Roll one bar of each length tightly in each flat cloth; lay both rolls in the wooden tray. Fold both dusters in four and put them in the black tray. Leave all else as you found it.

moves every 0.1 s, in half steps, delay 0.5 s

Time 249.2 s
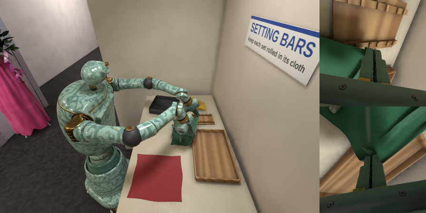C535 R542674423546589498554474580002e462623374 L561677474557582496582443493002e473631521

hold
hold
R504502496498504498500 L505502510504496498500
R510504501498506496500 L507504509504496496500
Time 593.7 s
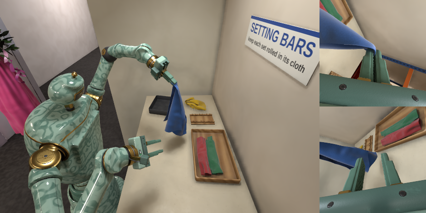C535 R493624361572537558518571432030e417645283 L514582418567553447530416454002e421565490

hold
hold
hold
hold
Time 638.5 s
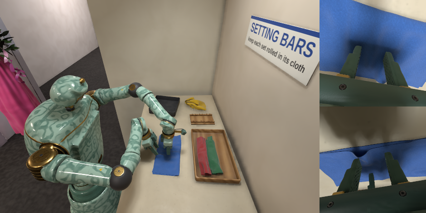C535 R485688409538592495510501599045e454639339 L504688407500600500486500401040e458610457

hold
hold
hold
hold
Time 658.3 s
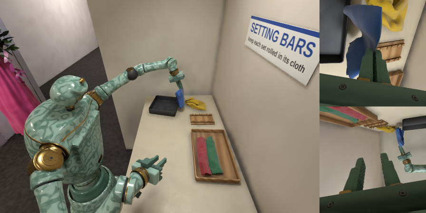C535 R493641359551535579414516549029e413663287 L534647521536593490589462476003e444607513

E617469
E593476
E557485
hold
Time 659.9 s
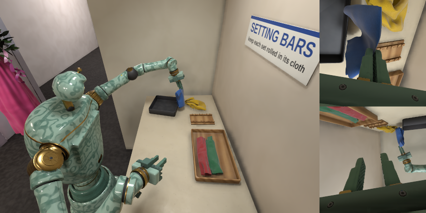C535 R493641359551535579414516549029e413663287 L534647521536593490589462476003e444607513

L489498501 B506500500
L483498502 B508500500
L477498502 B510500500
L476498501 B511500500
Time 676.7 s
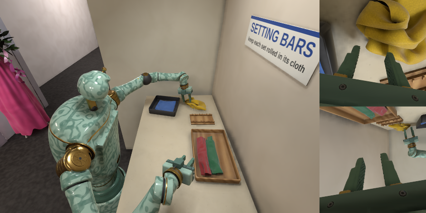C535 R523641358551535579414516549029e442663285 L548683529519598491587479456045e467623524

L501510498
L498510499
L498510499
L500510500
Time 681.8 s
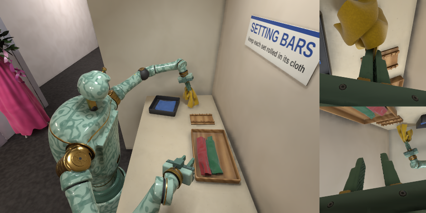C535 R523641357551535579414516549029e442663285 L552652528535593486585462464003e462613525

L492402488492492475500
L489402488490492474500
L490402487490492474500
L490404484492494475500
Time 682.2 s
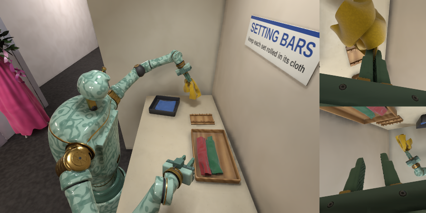C535 R523641357551535579414516549029e442663285 L551629526554583482578444472003e453608531

L488414467493496476500
L488428446494500479500
L486454426497508487500
L486476410501514493500e498488496
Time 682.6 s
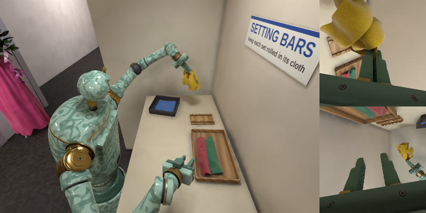C535 R523641357551535579414516549029e442663285 L549611523567572481569430479003e449606532

L485488405503514497500
L483490404503514497500
L483492404503514497500
L485494402503516497500
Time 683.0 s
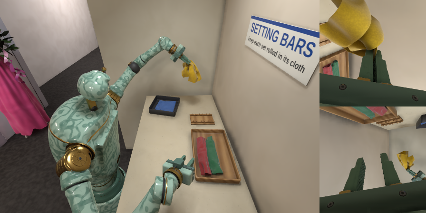C535 R523641357551535579414516549029e442663285 L547593517579559480557419485003e446604533

L485494405503516497500
L486492403503514497500
L485492405503514497500
L485492405503514497500e516478477
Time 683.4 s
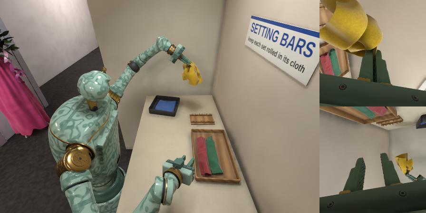C535 R523641357551535579414516549029e442663285 L544590497578556474552417479003e446601532

L484492406501514496500
L484490406501514496500
L484492406503516497500
L485492405503516497500
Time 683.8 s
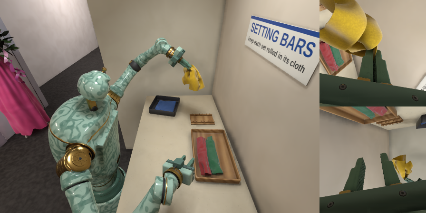C535 R523641357551535579414516549029e442663285 L541588474576555466547417471003e451598527

L485494405503514497500
L482492405503514497500
L484492406503514497500
L484492406503514497500e522476451
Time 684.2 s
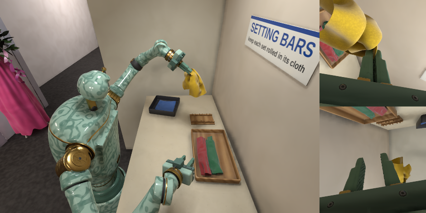C535 R523641357551535579414516549029e442663285 L538587454574554460542416465003e456593521

L484492406503514497500e519474448
L484492412501514496500
L489494444
hold
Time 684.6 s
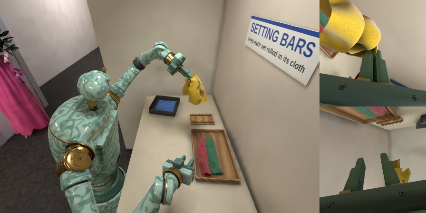C535 R523641357551535579414516549029e442663285 L536586436571554454537417460003e461590514

L499498502
hold
hold
B495500500
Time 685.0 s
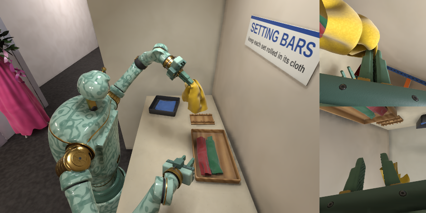C535 R523641357551535579414516549029e442663285 L533584415567553448531417454003e466585502

B483500500
B467500500
B455499499
B449499499
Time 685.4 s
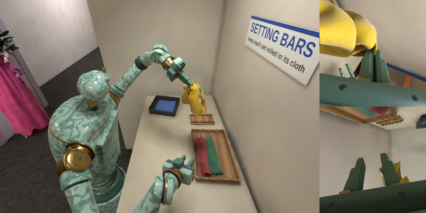C535 R523641358551535579414516549029e442663285 L533584414567553447530416454003e466585502

L498500499501500498500 B451499499
B458500500
B473500500
hold
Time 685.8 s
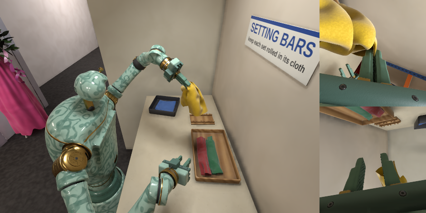C535 R517642358551535579414516548029e435663286 L527585415566553447531417454003e459585502

hold
hold
hold
hold
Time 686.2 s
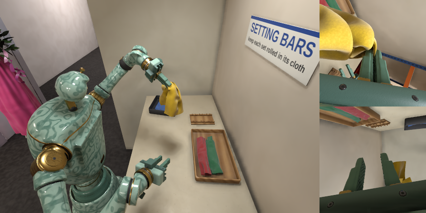C535 R495641358551535579414516549029e415663286 L505584415567553448530416454003e439585503

hold
L502500501
hold
hold
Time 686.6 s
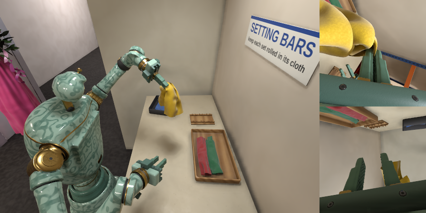C535 R493642358551535578414516549029e412663286 L504585415567553448530417454003e437585503

hold
hold
E495500
E474497
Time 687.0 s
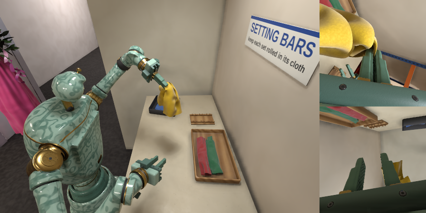C535 R493641358551535578414516549029e412663286 L503584415567553448530416454003e436585503

E442492
E408488
E384484
E377483
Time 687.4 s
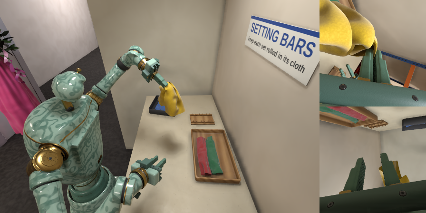C535 R493641358551535578414516549029e412663286 L503584415567553447530416454003e436585503

E387485
E415489
hold
hold
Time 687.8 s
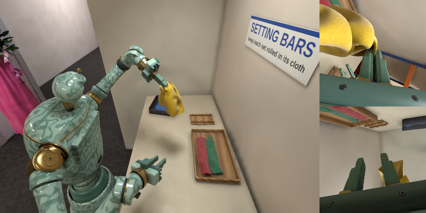C535 R493641358551535578414516549029e412663286 L503584415567553447530416454003e436585503

hold
hold
hold
hold
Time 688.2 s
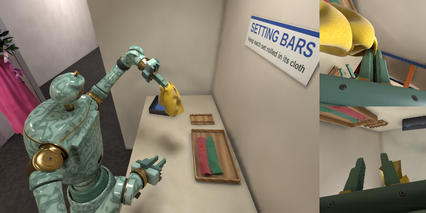C535 R493641358551535578414516549029e412663286 L503584415567553447530416454003e436585503

hold
hold
hold
hold
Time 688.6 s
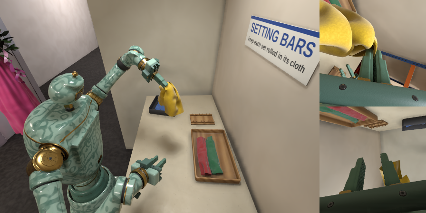C535 R493641358551535578414516549029e412663286 L503584415567553447530416454003e436585503

hold
hold
hold
hold
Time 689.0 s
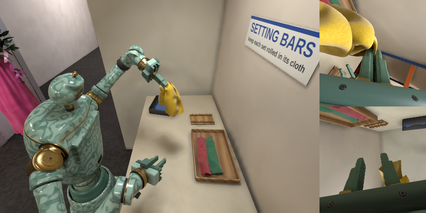C535 R493641358551535578414516549029e412663286 L503584415567553447530416454003e436585503

hold
hold
hold
hold
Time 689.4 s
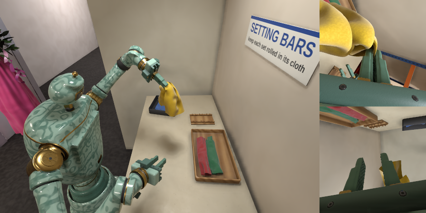C535 R493641358551535578414516549029e412663286 L503584415567553447530416454003e436585503

hold
hold
hold
hold
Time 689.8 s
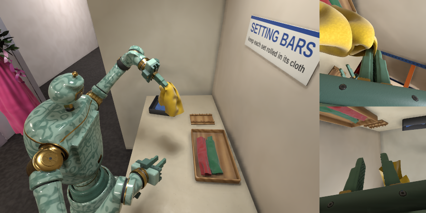C535 R493641358551535578414516549029e412663286 L503584415567553447530416454003e436585503

hold
hold
hold
hold
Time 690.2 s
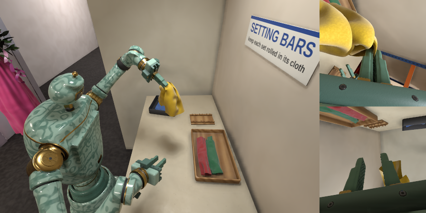C535 R493641358551535578414516549029e412663286 L503584415567553447530416454003e436585503

hold
hold
hold
R499494508504498500500 L500498502496490502500
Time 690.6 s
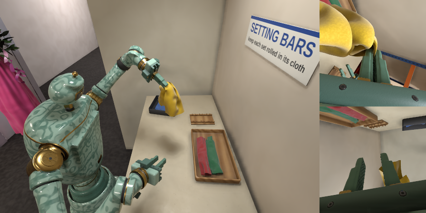C535 R493641358551535578414516549029e412663286 L503584415567553447530416454003e436585503

R499488514508496499500 L502498502492480505500
R501484518508496499500 L502496502490474507500
R501484518508496497500 L502496504490474507500
R499484518510496497500 L502496504490474507500
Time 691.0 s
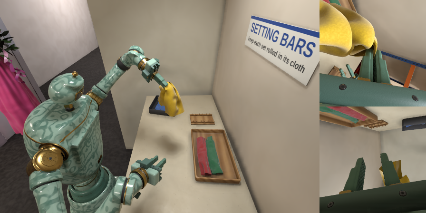C535 R493641358551535578414516549029e412663286 L503584415567553447530416454003e436585503

R499484518510496499503 L500498504490474505500
R501484518510496499500 L500498504490474507500
R501484518508496499500 L500498504490474507500
R501486518508496499500 L502496504488474507500
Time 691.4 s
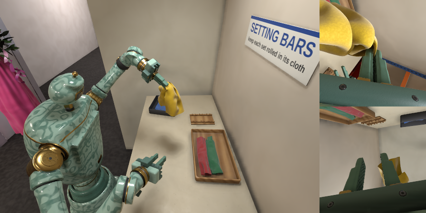C535 R493640361550532581413514548029e414664288 L504584416571553453538415462003e436583502

R499486516510496497500 L502496504488474507500
R499486516510496497500 L500498504490474507500
R499484516508496499500 L500498504490474507500
R501484518508496499500 L500498502490474507500
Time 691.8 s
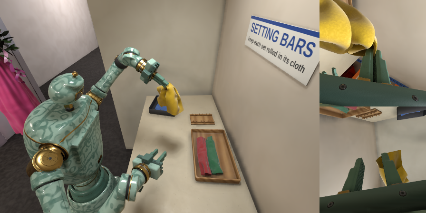C535 R493636365547526584412512546032e416665290 L504584416576553463547415476002e435580499

R501486518510496499500 L500498504490474507500
R499486518510496497500 L500498504490472507500
R499484516508496497500 L500498504490474507500
R499484518508494499500 L498498504490474507500
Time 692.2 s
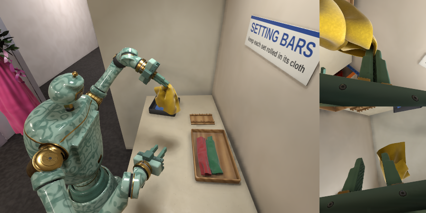C535 R494634368545520587411510544032e418667293 L505583417580554474554416493002e434577495

R501484518510494499500 L498498504490474507500
R501486518510496499500 L500498504488474507500
R499484516510496499500 L500498502488474507500
R499484516508496497500 L498498504490474507500
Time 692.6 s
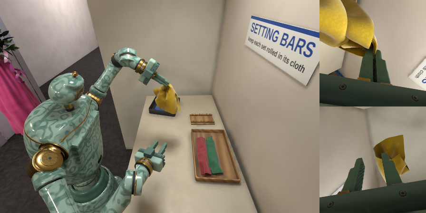C535 R494631372542514590409507542032e420668296 L505583418581557485558419510002e433574489

R499484518508496497503 L498498504490474507500e504498472
R501486518510496499500 L498500502490474507500
R501486516510496499500 L500500504490474507500
R499484516508496499500 L498498504490474505500
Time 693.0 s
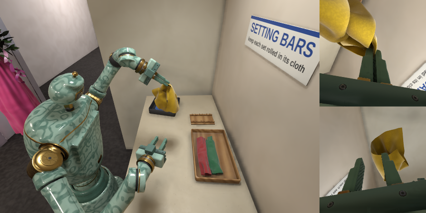C535 R494627376539507592408505538032e423670299 L506583419580560497558424529002e432571482

R499484516508496497500 L496498502490474505500
R499486518510496497500 L498498502490474507500
R501486516510496499500 L498500502490474507500
R501484516508496499500 L498500502490474507500
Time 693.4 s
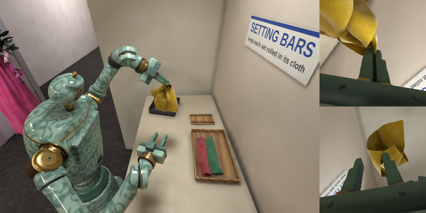C535 R494625379536501593407504536035e425671302 L506583420577564506555429544002e433570478

R499484516508496499500 L496498504490474507500
R499484518510496499500 L496498502488474507500
R499486516510496499500 L498498502490476505500
R499490510 L498498502494484502500
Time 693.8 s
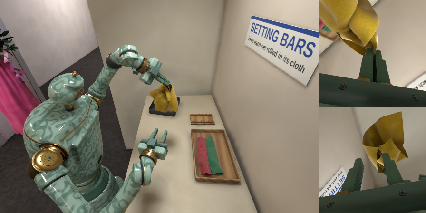C535 R494622382533495594406502533035e427672306 L505583420572568515549435559002e432569471

L498498500
hold
hold
hold
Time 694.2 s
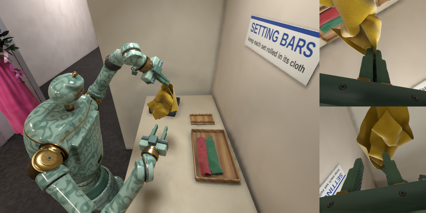C535 R495619386530489595405500530035e429673310 L505583421565573523539443572002e432569464

hold
hold
hold
hold
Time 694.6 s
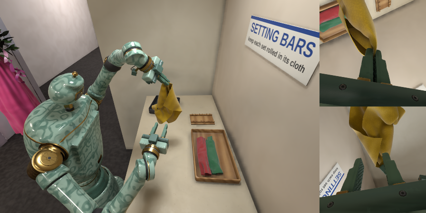C535 R495617387529486595404500529035e430673311 L505582421562574525535445576002e432569461

hold
hold
hold
hold
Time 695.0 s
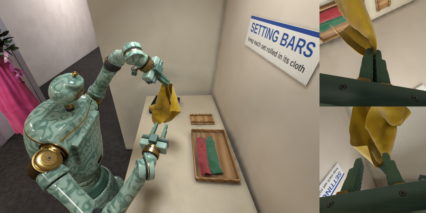C535 R495617387529486595404500529035e430673311 L505583421562574525535445576002e432569461

hold
hold
hold
hold
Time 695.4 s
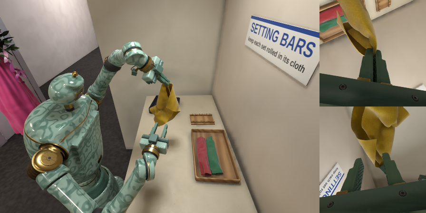C535 R495617387529486595404500529035e430673311 L505583421562574525535445576002e432569461

hold
hold
hold
hold
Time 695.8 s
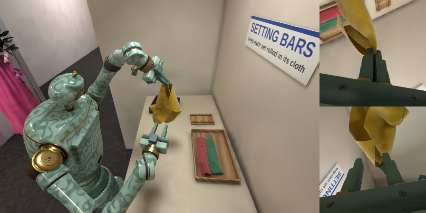C535 R495617387529486595404500529035e430673311 L505583421562574525535445576002e432569461

hold
hold
hold
hold
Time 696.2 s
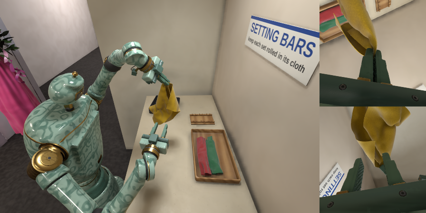C535 R495617387529486595404500529035e430673311 L505583421562574525535445576002e432569461

hold
hold
hold
hold
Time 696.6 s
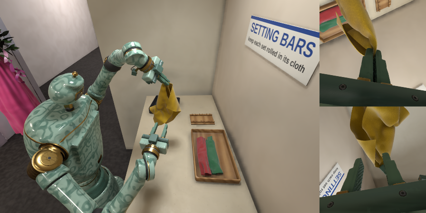C535 R495617387529486595404500529035e430673311 L505583421562574525535445576002e432569461

hold
hold
hold
hold
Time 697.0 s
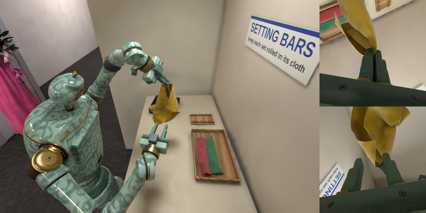C535 R495617387529486595404500529035e430673311 L505583421562574525535445576002e432569461

hold
hold
hold
hold
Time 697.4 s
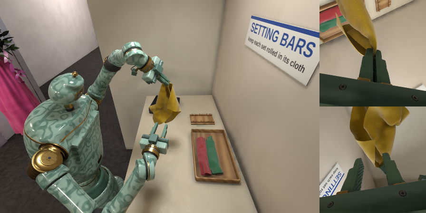C535 R495617387529486595404500529035e430673311 L505583421562574525535445576002e432569461

hold
hold
hold
hold
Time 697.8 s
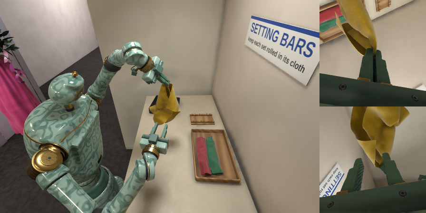C535 R495617387529486595404500529035e430673311 L505583421562574525535445576002e432569461

hold
hold
hold
hold
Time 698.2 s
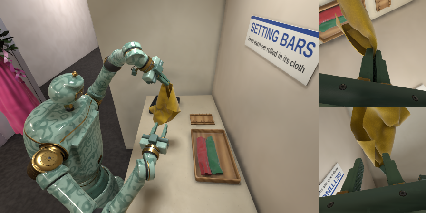C535 R495617387529486595404500529035e430673311 L505583421562574525535445576002e432569461

hold
hold
hold
hold
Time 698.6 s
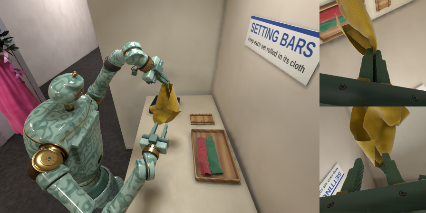C535 R495617387529486595404500529035e430673311 L505583421562574525535445576002e432569461

R498498500
R496488500500500498500e498488500 L496486502e496490500
R496470500e494470500 L494470502e492476497
R494452500e492452501 L492454501e488464493
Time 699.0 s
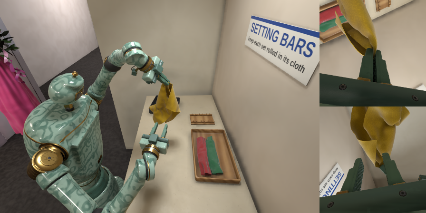C535 R495617387529486595404500529035e430673311 L505583421562574525535445576002e432569461

R494444500e494442500 L494444500e487460487
R498444500e494442502 L498442500e487460485
R500452500e492448505 L500452500e489462487
R500456500e492452507 L500456500e489462491
R500456500e492450507 L500454500e491462489
R498458500e492452507 L500458498e493464488
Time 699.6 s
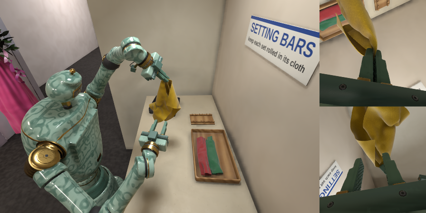C535 R494612387529486595404501529035e429668311 L504577421562574525535445576002e430565460

R500460500e491454509 L502460500e493464490
R502470500e489460511 L504470500e496464496
R504484500e493476509 L504484500e500478500
R502496502 L502496500
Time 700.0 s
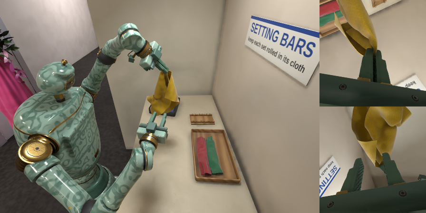C535 R494600387529486595404501529035e427653313 L504565421562574525535445576002e427555456

R502502500500500502500
R500498500
L496496500
hold
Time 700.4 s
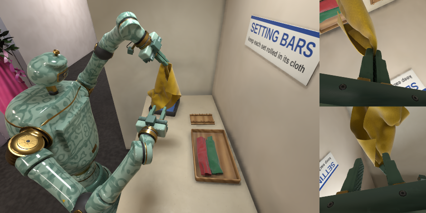C535 R494593387529486595404501529035e426646314 L505558421562574525535445576002e426549454

hold
R499520508502498500500
R495540514506496498500
R495548518508494497500
